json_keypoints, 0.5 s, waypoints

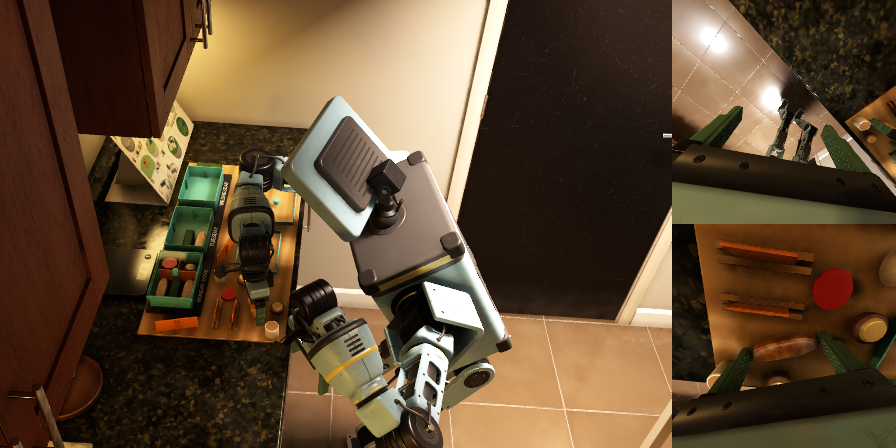R 426 -24 22, 0 1 -100, 14 -99 -1, 93. L 343 318 208, 0 0 -100, 35 -94 0, 110. Base. Camera 518 1207 1446, -17 -72 -67, -98 18 6
{"right": {"points": [425.5, -24.9, 142.1, 417.7, 31.6, 22.5, 433.8, -80.0, 21.8]}, "left": {"points": [342.3, 317.9, 327.8, 365.3, 256.9, 207.9, 320.4, 378.9, 207.7]}, "base": [0.0, 0.0, 0.000]}

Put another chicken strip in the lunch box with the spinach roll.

{"right": {"points": [425.6, -24.9, 142.2, 418.3, 28.7, 22.5, 433.5, -76.9, 21.8]}, "left": {"points": [342.3, 317.9, 327.8, 365.2, 256.9, 207.9, 320.3, 378.9, 207.7]}, "base": [-0.1, -0.1, 0.000]}
